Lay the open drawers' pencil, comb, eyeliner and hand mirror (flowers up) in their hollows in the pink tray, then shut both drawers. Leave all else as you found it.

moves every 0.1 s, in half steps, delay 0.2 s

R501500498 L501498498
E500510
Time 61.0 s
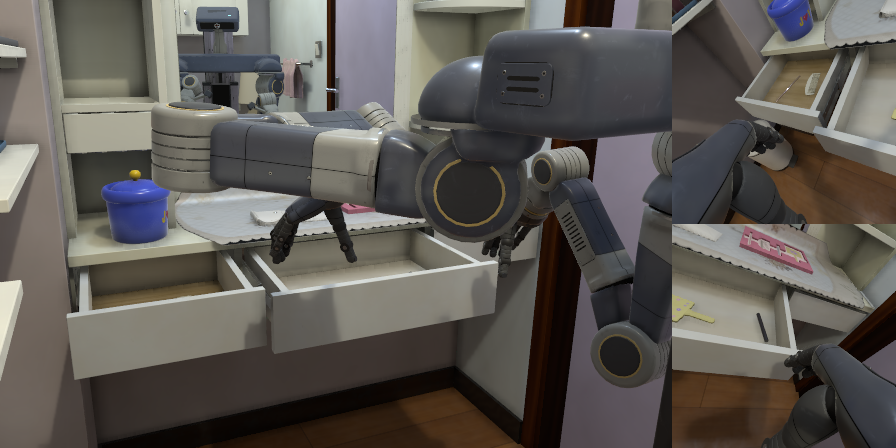C516 R574591515478598502502499600096t515488623i521606624m504606625r487607622l472604602e607602445 L490577482507599511596496472096t515512623i521394624m504394625r487393622l472396602e460522411

E500532
E500555
E500564
E501550
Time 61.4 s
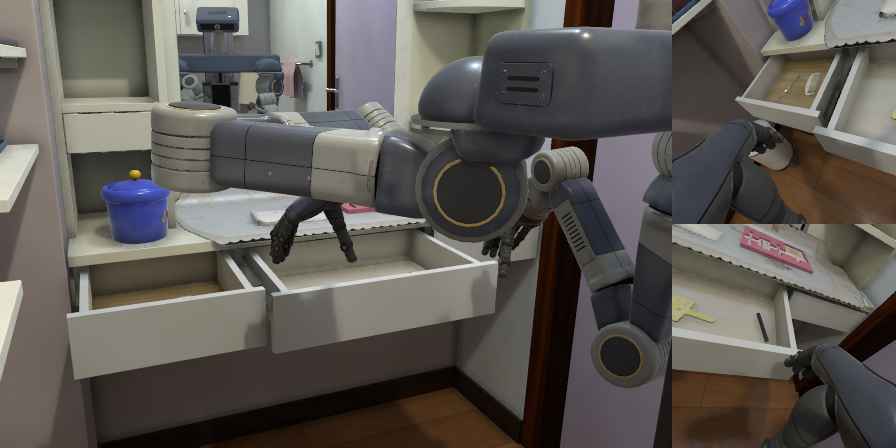C516 R574591515478598502502499600096t515488623i521606624m504606625r487607622l472604602e607602445 L490577482507599511596496472096t515512623i521394624m504394625r487393622l472396602e460522411

hold
hold
hold
hold
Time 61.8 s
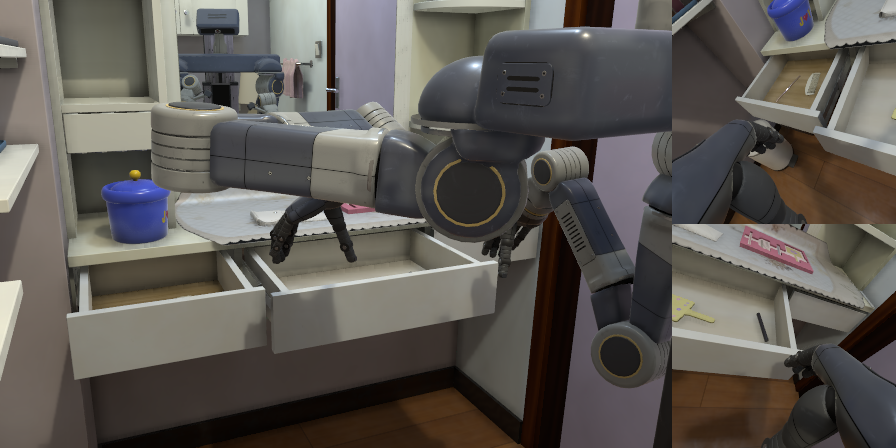C516 R574591515478598502502499600096t515488623i521606624m504606625r487607622l472604602e607602445 L490577482507599511596496472096t515512623i521394624m504394625r487393622l472396602e460522411

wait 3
R503494500e497494500 L503494500
R503484500e497484500 L503484500e500486503
R501470498e500472500 L501470498e500472500
R501458498e496460502 L501458498e500462500
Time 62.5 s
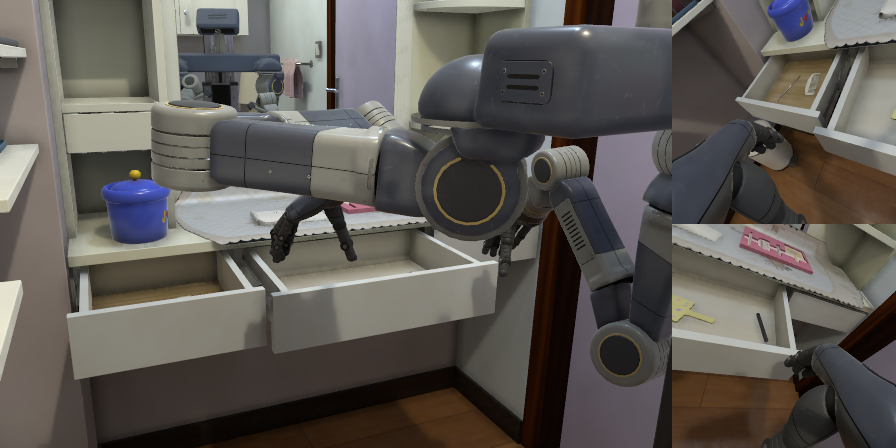C516 R574589515478598502502499600096t515488623i521606624m504606625r487607622l472604602e607601445 L490575482507599511596496472096t515512623i521394624m504394625r487393622l472396602e460521411

R501448498e485454503 L501448498e500456500
R501448498e482454503 L501448498e500454500
R501454498e492458501 L501454498e500458500
R503460500e500460500 L501460498e502460501
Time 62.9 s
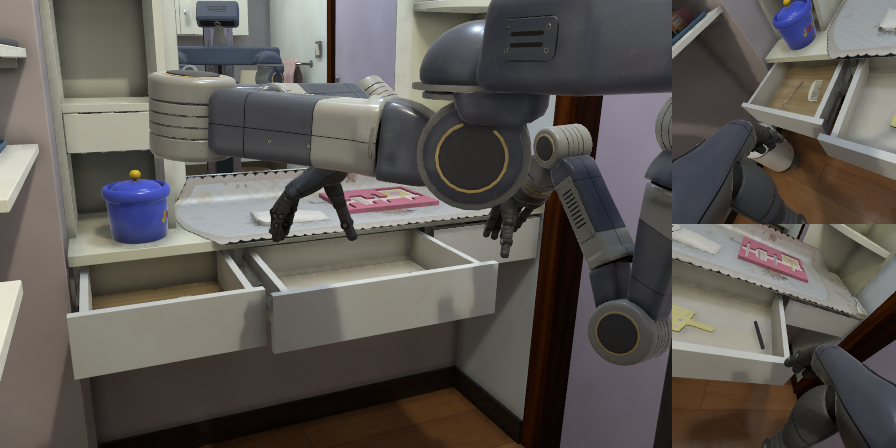C516 R574578515478598502502499600096t515488623i521606624m504606625r487607622l472604602e604591445 L490564482507599511596496471096t515512623i521394624m504394625r487393622l472396602e460511411

R503460500e500460500 L503460500e500462503
R501460498e500460500 L503460500e500462503
R501462498e503460500 L501460498e500460500
R501460498e502460501 L501460498e500460500
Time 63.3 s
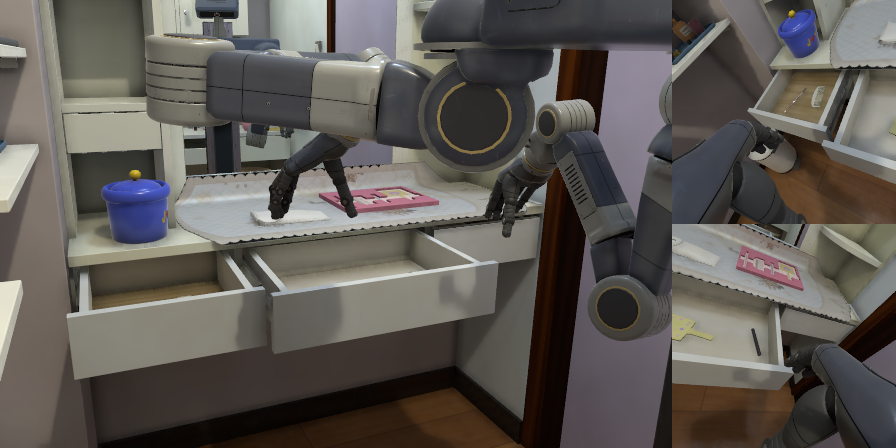C516 R574569515478598502502499600096t515488623i521606624m504606625r487607622l472604602e604582445 L490555482507599511596496472096t515512623i521394624m504394625r487393622l472396602e460503411

R501460498e500460500 L503460497e500460500
R503460500e497460500 L503458500e502460501
R503462500e500462500 L503462500e502462501
R501468498e511464499 L501468498e499466502
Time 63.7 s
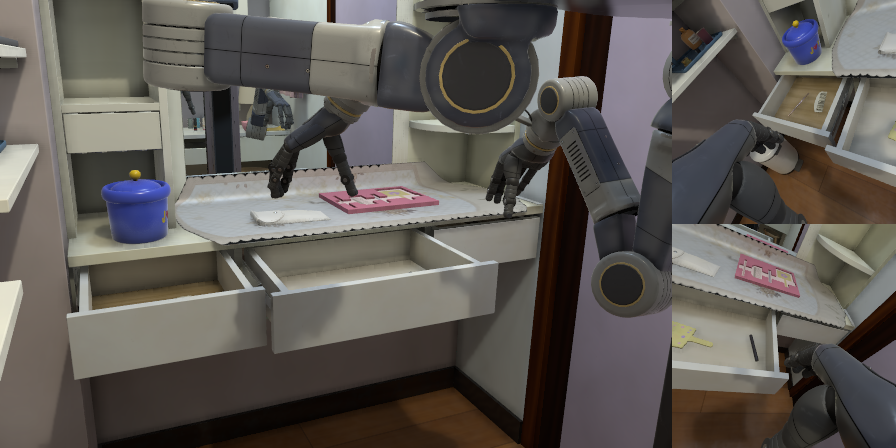C516 R574560515478598502502499600096t515488623i521606624m504606625r487607622l472604602e605573445 L490546482507599511596496472096t515512623i521394624m504394625r487393622l472396602e460493411

R501480498e521472497 L501480498e499474502
Re513486497
L503496500
hold
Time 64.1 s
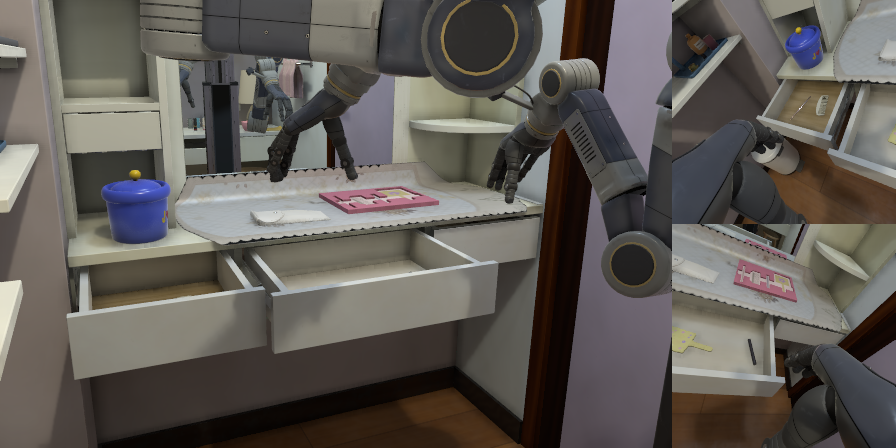C516 R574557515478598502502499600096t515488623i521606624m504606625r487607622l472604602e608568445 L490543482507599511596496472096t515512623i521394624m504394625r487393622l472396602e460488411

hold
hold
B501500500
B505499503
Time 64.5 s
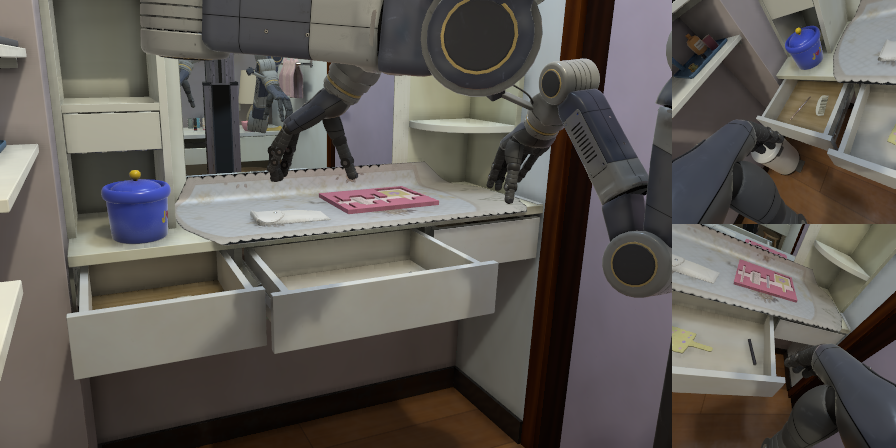C516 R574557515478598502502499600096t515488623i521606624m504606625r487607622l472604602e607568445 L490542482507599511596496472096t515512623i521394624m504394625r487393622l472396602e460488411

B512497507
R500500503 B520494511
B528492515
B535491520
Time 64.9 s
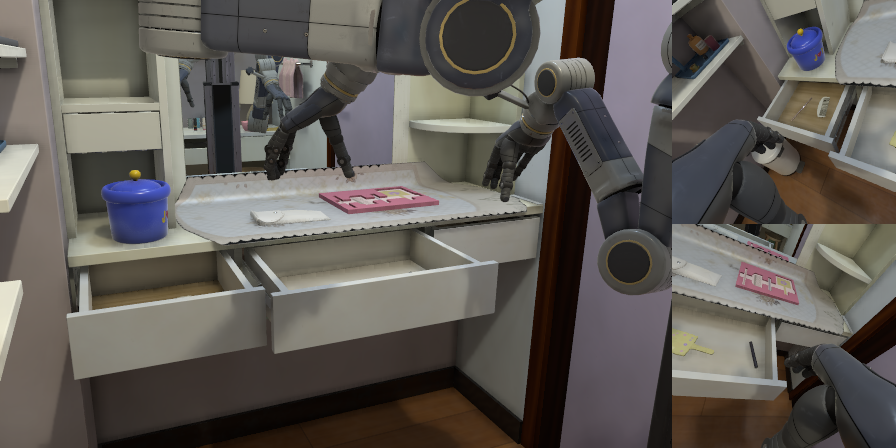C516 R571556519478598502500498600096t515488623i521606624m504606625r487607622l472604602e605568450 L487542484507599511596496473096t515512623i521394624m504394625r487393622l472396602e458488414

B541490523
B547488526
B551487528
B555487530
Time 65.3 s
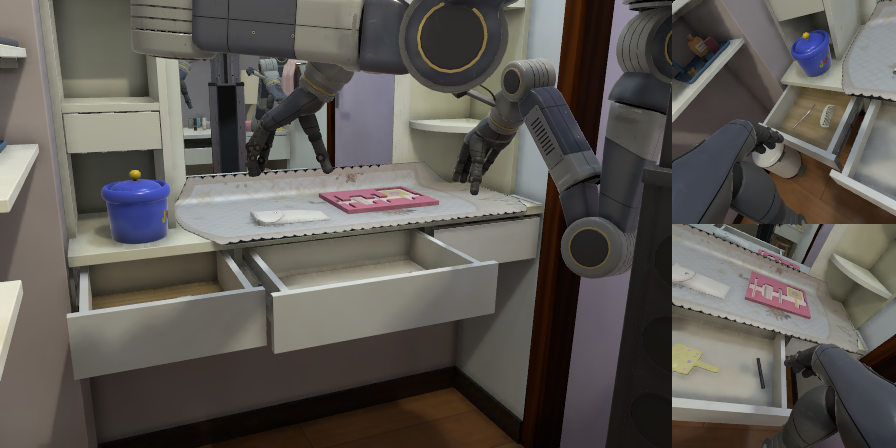C516 R557556536478598500493499600096t515488623i521606624m504606625r487607622l472604602e596568469 L477542495506599512598496480096t515512623i521394624m504394625r487393622l472396602e453488422

B557486532
B559486533
B560486533
B560485533
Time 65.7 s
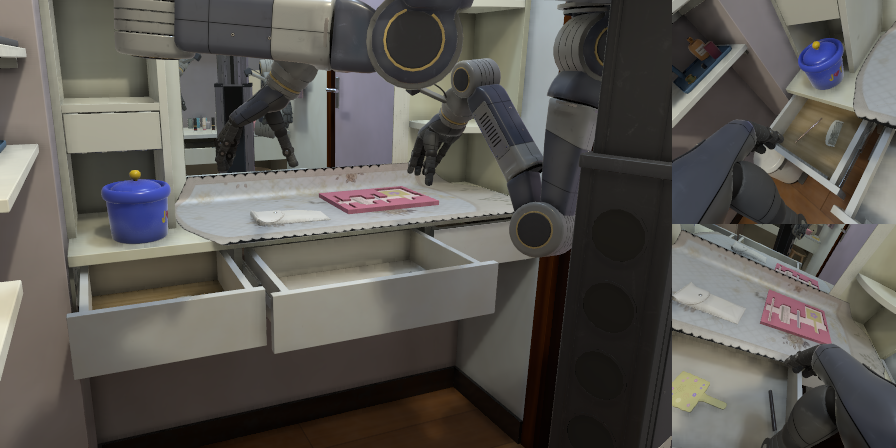C516 R534556560478598497482499598096t515488623i521606624m504606625r487607622l472604602e582568494 L458542510505599512600496491096t515512623i521394624m504394625r487393622l472396602e444488434

B558485533
B556486531
B553487529
B548488527
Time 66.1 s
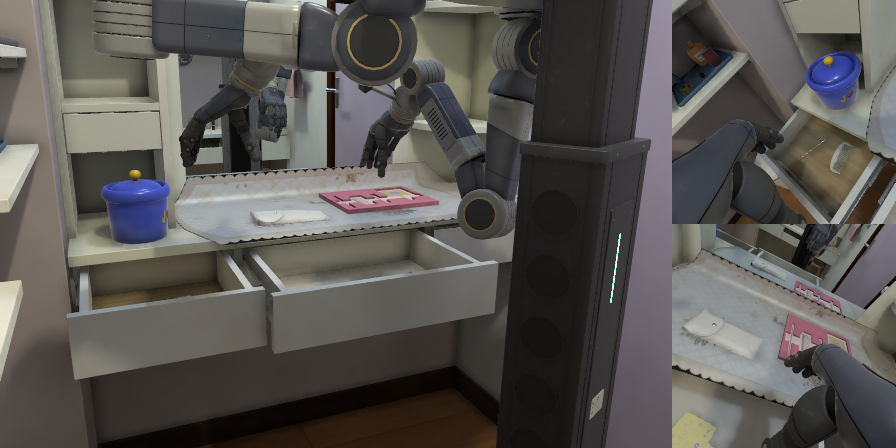C516 R513557577479598495474499596096t515488623i521606624m504606625r487607622l472604602e565568518 L442542521504599512600496500096t515512623i521394624m504394625r487393622l472396602e433488444

B542490524
B537491520
B530492516
B523494513
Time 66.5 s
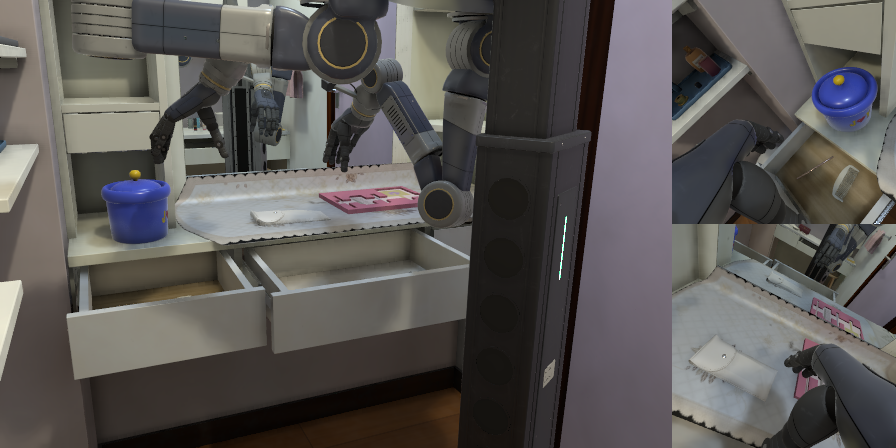C516 R494556589479598494467499594096t515488623i521606624m504606625r487607622l472604602e550568535 L428542529503599513600496507096t515512623i521394624m504394625r487393622l472396602e424488451

B515496509
B508498505
hold
hold
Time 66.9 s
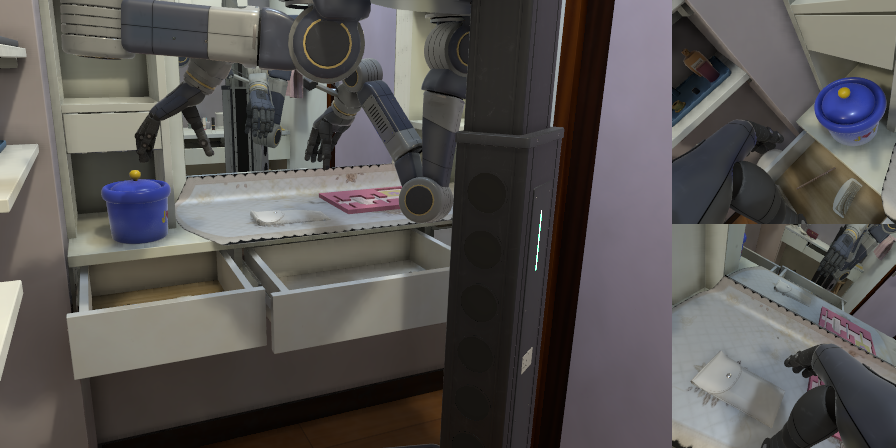C516 R487556594479598493464499593096t515488623i521606624m504606625r487607622l472604602e544568541 L422542531503599513599496510096t515512623i521394624m504394625r487393622l472396602e421488454

hold
hold
hold
Lm500502500
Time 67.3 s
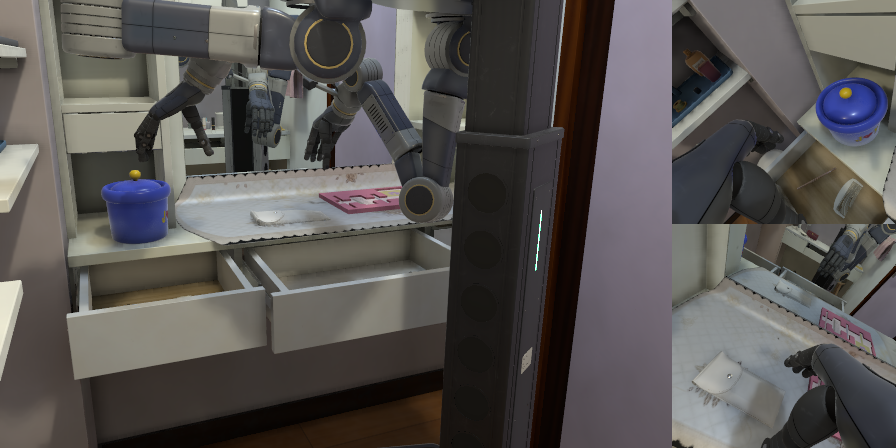C516 R487556594479598493464499593096t515488623i521606624m504606625r487607622l472604602e544568541 L422542531503599513599496510096t515512623i521394624m504394625r487393622l472396602e421488454

Li498500500m500519499r500511501l500502501
Li496500500m500544485r500542494l502524507
Li495500500m502554462r502563467l506554496
Lm502540457r503549448l507560468
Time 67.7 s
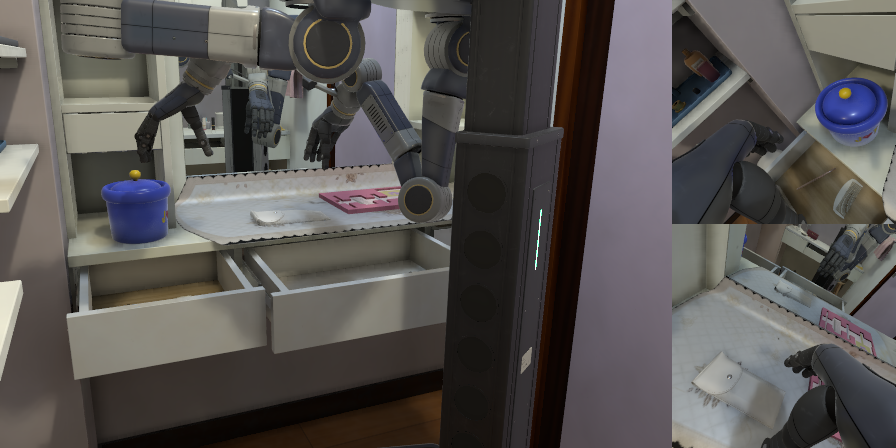C516 R487556594479598493464499593096t515488623i521606624m504606625r487607622l472604602e544568541 L422542531503599513599496510085t515512623i518395624m504429617r487424619l473412608e421488454

Li498500500m502516470r502522458l505537455
Ll501510466
Lm500501494l500500486
Lt500499500i500501500m500500496r500499495l500499494
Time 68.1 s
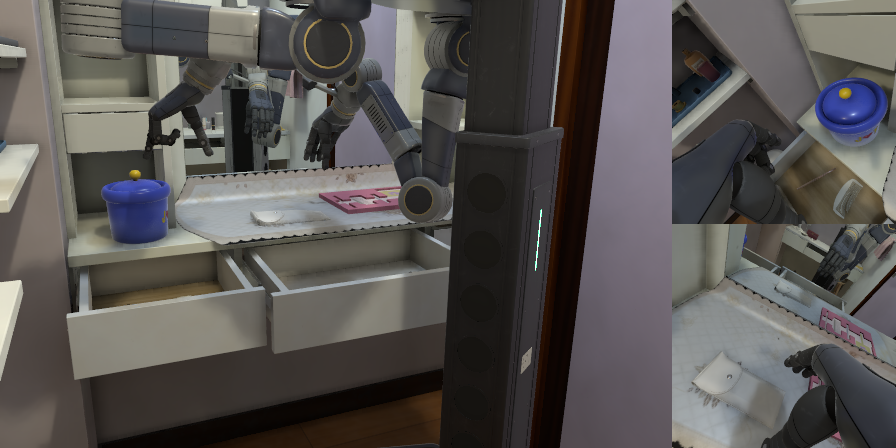C516 R487556594479598493464499593096t515488623i521606624m504606625r487607622l472604602e544568541 L422542531503599513599496510072t515512623i515395624m506456579r490461571l479462566e421488454

L495506498505500504500t500491501i500509501m500500497
L482518496512500510500t500486501i500512501
L470530491516498514500t500486499i500515495
L463536490523498517500t500488493i500514489
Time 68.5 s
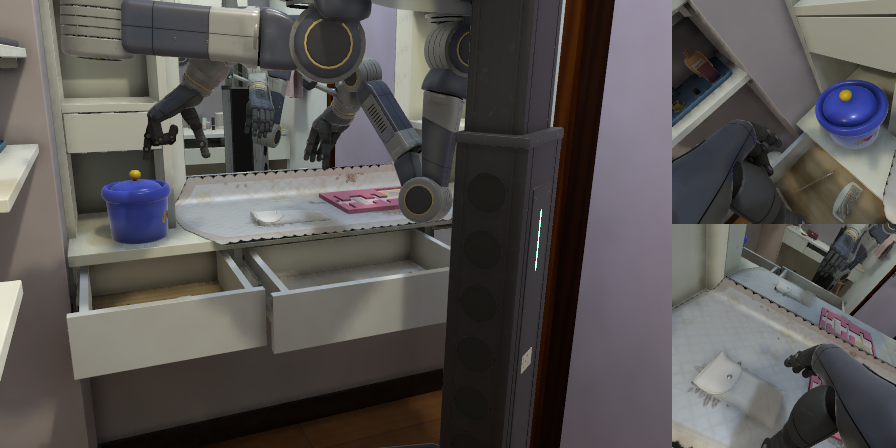C516 R487556594479598493464499593096t515488623i521606624m504606625r487607622l472604602e544568541 L420544531499599517599499510059t515504624i515404625m506456575r490460567l478461560e421490451

L455548488525498521500t500487485i500514483e516540449
Re500500500 L450562486525498521500t501490485i501511488e519546447
L452576482520500517500t501489489i501510494e521554455
L460586480510500510500t501489495i501509499e518552466
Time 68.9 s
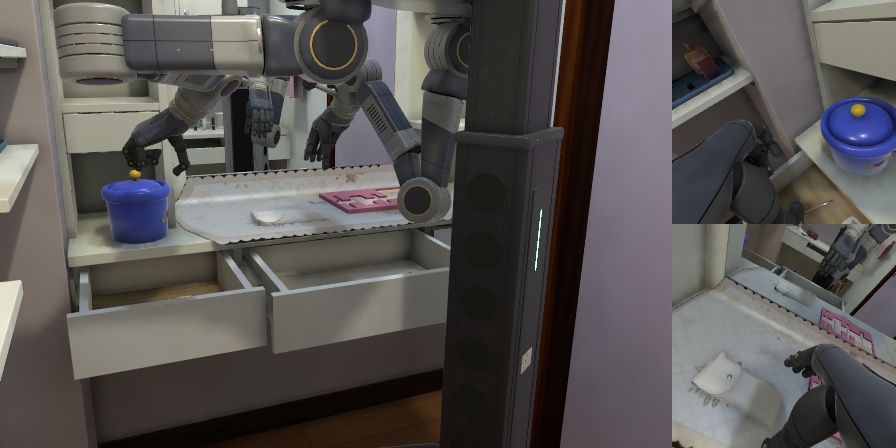C516 R487556594479598493464499593096t515488623i521606624m504606625r487607622l472604602e544568541 L409555529485593533599511513032t516486611i516423609m506456575r490460566l478461560e424498441

L470592477500500500500t501490498i501505500e514544484
L482596475491500491500t501491500i501505500e507532496
L494596476484500486500t500499501i500501500e500524509
L500592479482502483500t500500499i501507497m500500498r500500498l501500498e498522517
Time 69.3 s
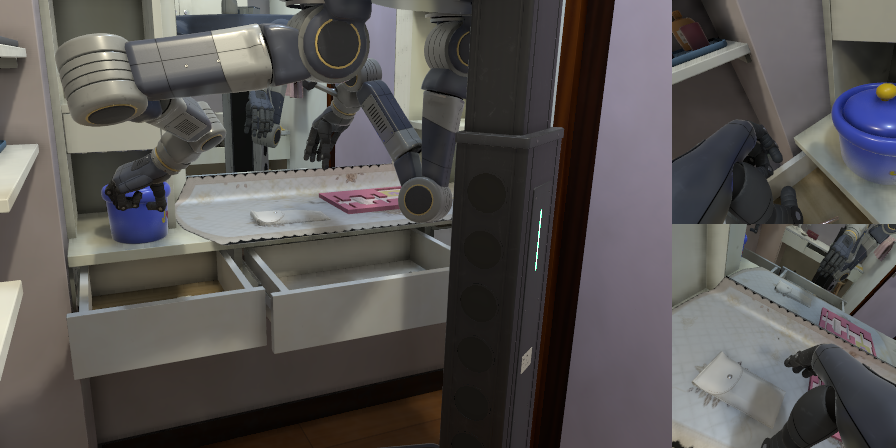C516 R487556594479598493464499593096t515488623i521606624m504606625r487607622l472604602e544568541 L402578523486593533599510512014t517473607i517432608m506456575r490460566l478461560e427508436

L503588485485502485500t500502500i500503500m500501500r500500499l501500500e499526519
L505582488491500491500t500497500m500500501e501534520
L503574494495500496500t500494498i500504499m501500500l500499500e504536516
L504566498t501486494i502513494m500500497r500500497l500500498e507538514
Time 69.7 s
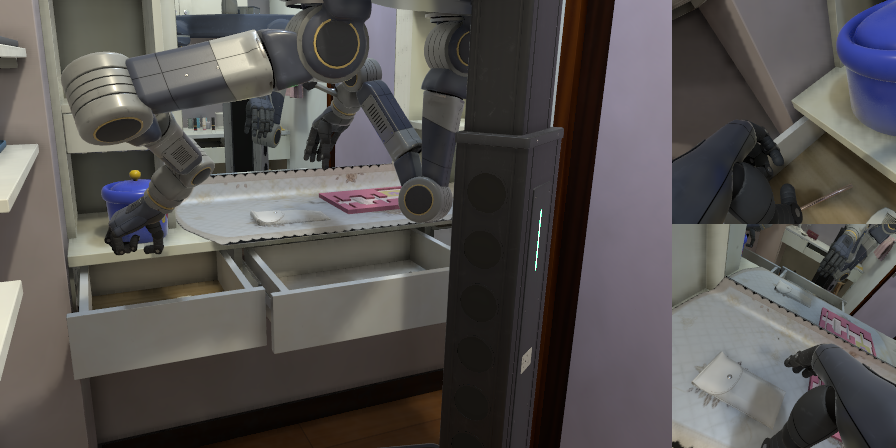C516 R487556594479598493464499593096t515488623i521606624m504606625r487607622l472604602e544568541 L402596520495597524599502511013t517474607i518436607m506457574r490460565l479461559e427514440

L503556501t500498499i500502499m500500499r500500501l500501500e507536514
L502548499t500504502i499494502m500500501l500501501e507530512
L502532499r500500502
L502512499t500503502i499496502m500500501
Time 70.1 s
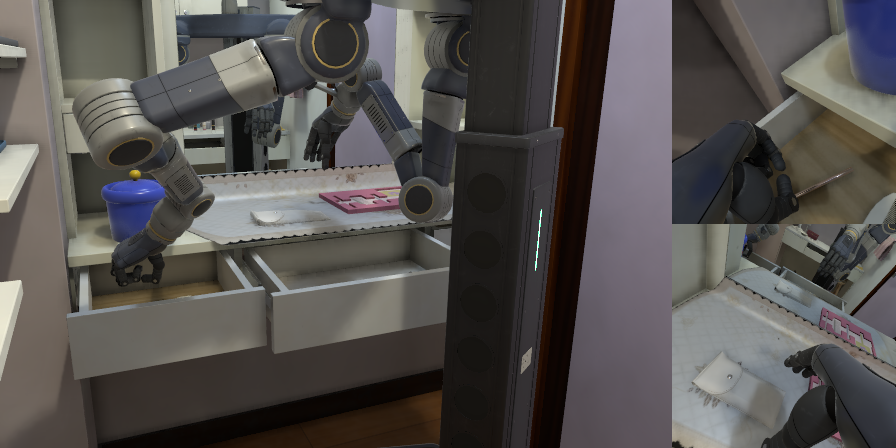C516 R487556594479598493464499593096t515488623i521606624m504606625r487607622l472604602e544568541 L402610520496597524599502510007t517469605i518438606m507457573r490460566l479461559e429521442

hold
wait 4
L503496501
hold
hold
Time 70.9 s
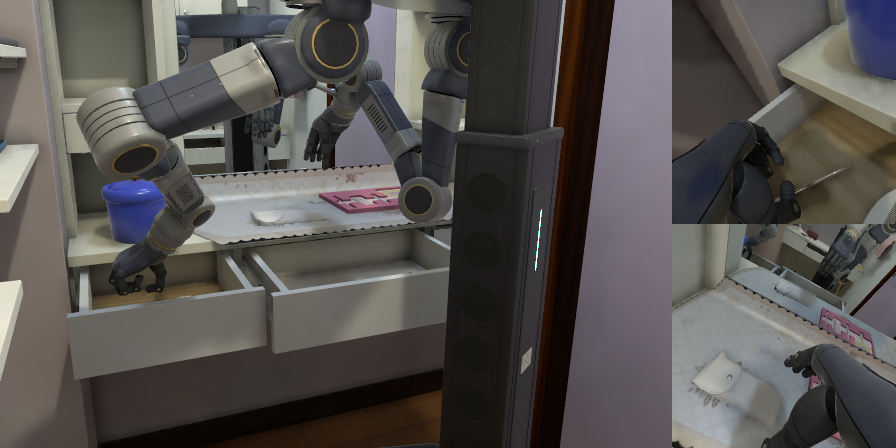C516 R487556594479598493464499593096t515488623i521606624m504606625r487607622l472604602e544568541 L403611520496597524599502510010t517470607i518435608m507457574r490460566l479461560e429523443

L502500499
L502512504
L501526511
L502534512
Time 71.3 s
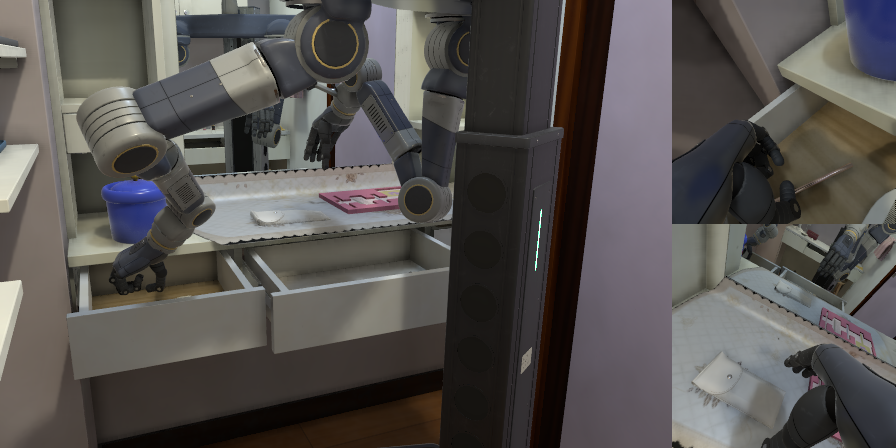C516 R487556594479598493464499593096t515488623i521606624m504606625r487607622l472604602e544568541 L402612520496597524599502510010t517470607i518435608m507457574r490460566l479461560e429523443

L501532511
L504530507e503516519
L503526505
L501522502
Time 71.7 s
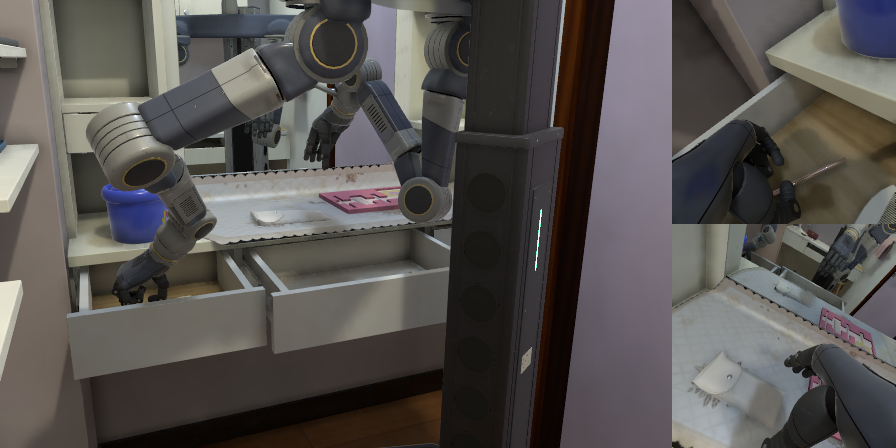C516 R487556594479598493464499593096t515488623i521606624m504606625r487607622l472604602e544568541 L403620523496597524599502510010t517470607i518435608m507457574r490460566l479461560e431528447

L502518499
hold
hold
L500498500
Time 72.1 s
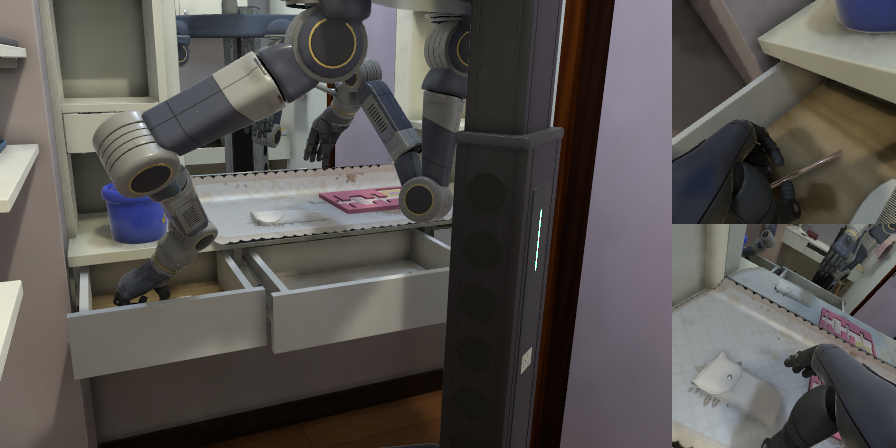C516 R487556594479598493464499593096t515488623i521606624m504606625r487607622l472604602e544568541 L403623523496597524599502510010t517470607i518435608m507457574r490460566l479461560e432531448

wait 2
L502500504500502500500
L499500507
L500502504
L501506502
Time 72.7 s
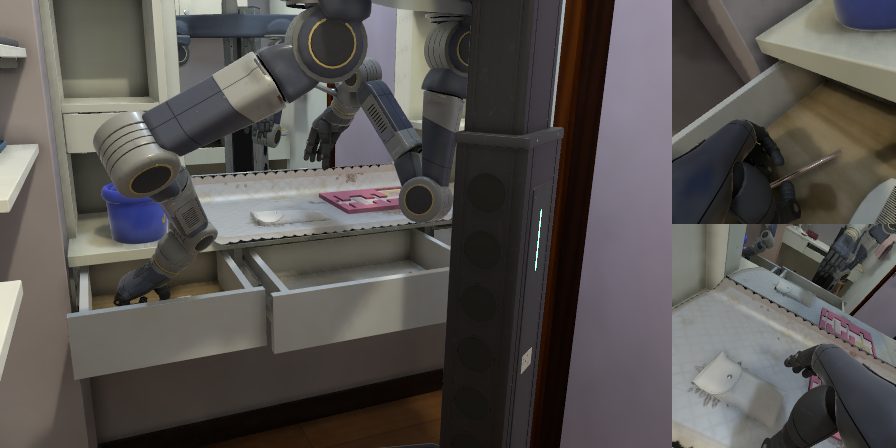C516 R487556594479598493464499593096t515488623i521606624m504606625r487607622l472604602e544568541 L402624523496597524600502510010t517470607i518435608m507457574r490460566l479461560e431531449

L502506499
L502506499
L502506499
L502506499
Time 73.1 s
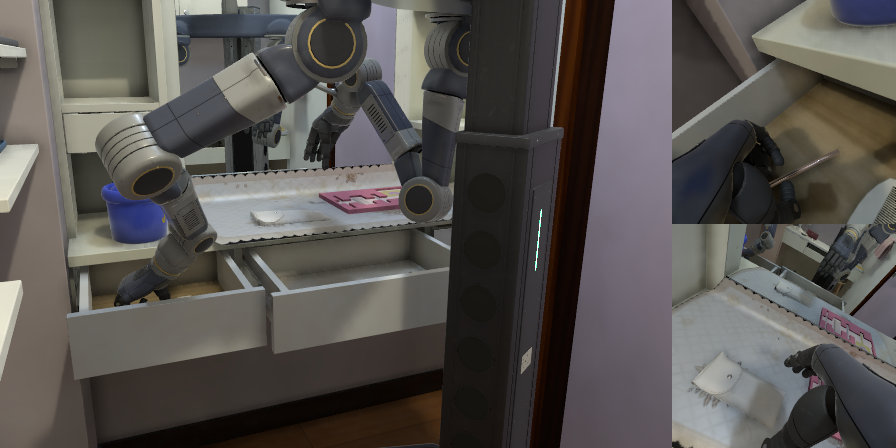C516 R487556594479598493464499593096t515488623i521606624m504606625r487607622l472604602e544568541 L402625524496597524600502510010t517470607i518435608m507457574r490460566l479461560e432532450

L502506499
L502506499
L503506501
L501504502
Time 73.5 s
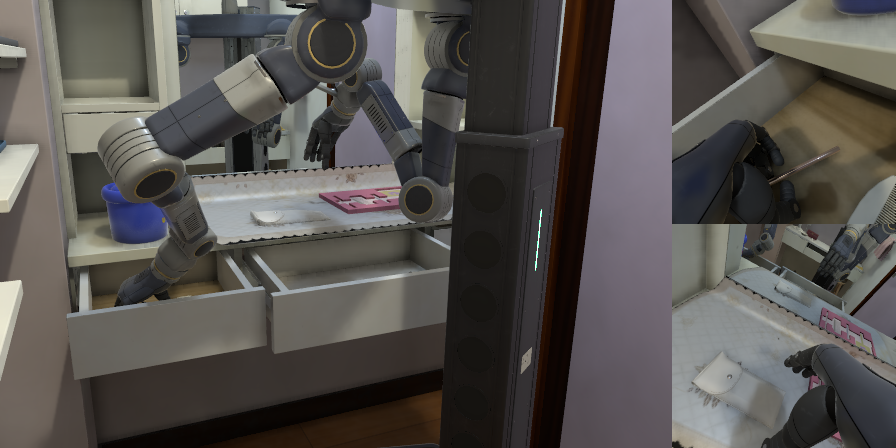C516 R487556594479598493464499593096t515488623i521606624m504606625r487607622l472604602e544568541 L402627523496597524600502510010t517470607i518435608m507457574r490460566l479461560e432533450

L500504500
L502498499
Lt500501501
hold
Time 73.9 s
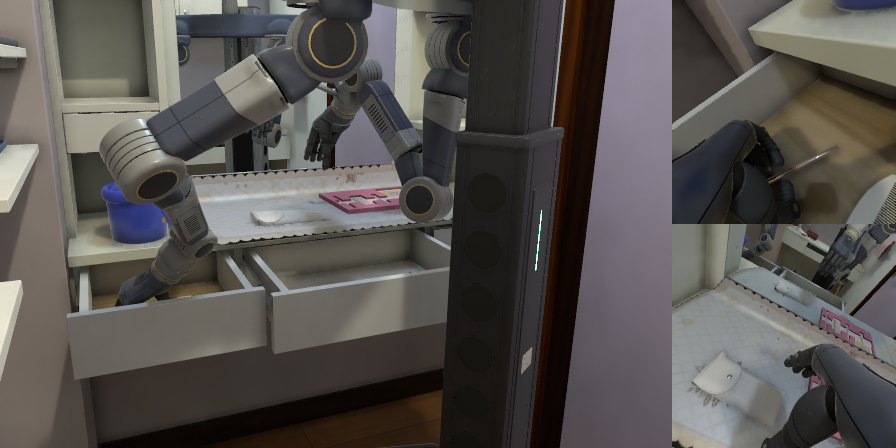C516 R487556594479598493464499593096t515488623i521606624m504606625r487607622l472604602e544568541 L402627524496597524600501509009t517470606i518435608m507457574r490460566l479461560e433533450

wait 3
Lt500495500i501505500
hold
L500500500i501505500
Li500505500
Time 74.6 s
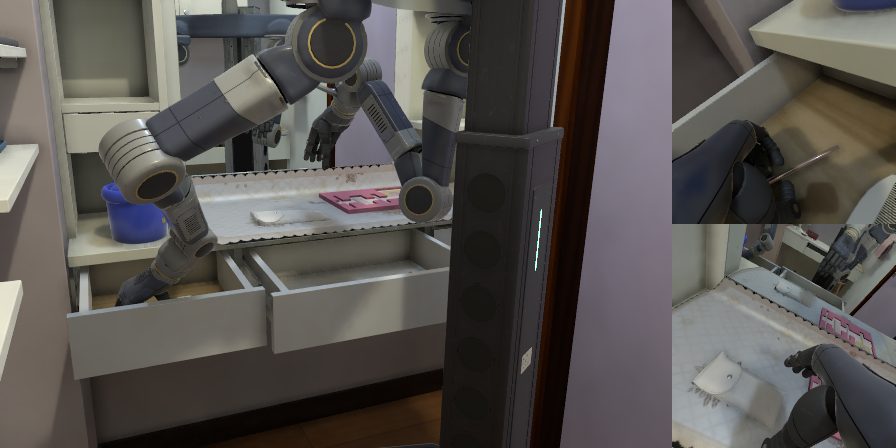C516 R487556594479598493464499593096t515488623i521606624m504606625r487607622l472604602e544568541 L402627524496597524600502510005t517467606i518439608m507457574r490460566l479461560e433533450

Lt500499500i500505500
Lt500498500i500505500
Lt500497500i501505500
Lt500497500i501504500
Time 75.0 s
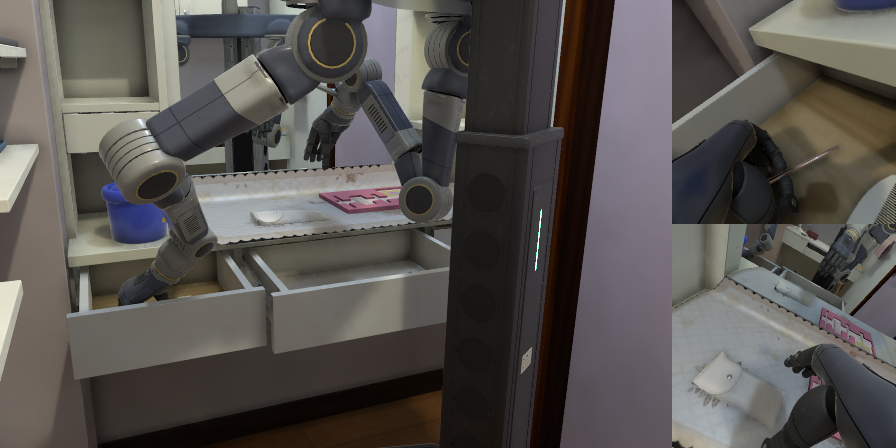C516 R487556594479598493464499593096t515488623i521606624m504606625r487607622l472604602e544568541 L402627524496597524600502510000t518465606i519444608m507457574r490460566l479461560e433533450

Lt500497500i500501500
Lt500500499i500502498r500500499
L502502499t500499498i500503497m500500497r500500497l501499498
hold
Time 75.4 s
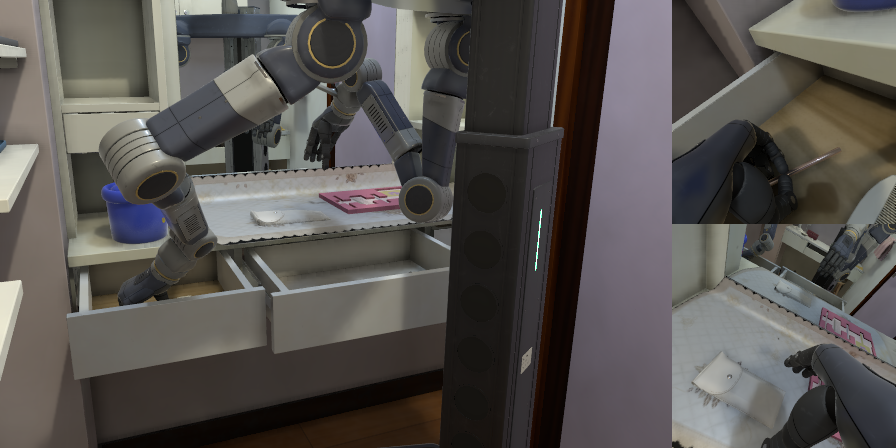C516 R487556594479598493464499593096t515488623i521606624m504606625r487607622l472604602e544568541 L402627524496597524600502510000t518463606i519447608m507457574r490460566l479461560e433533450

Lt500497499i501504499m500500497r500500497l501500497
L503500501m500500497r500500497l500500498
L503502501m500500497r500500497l500500498
L503502501m500500497r500499498l500499498
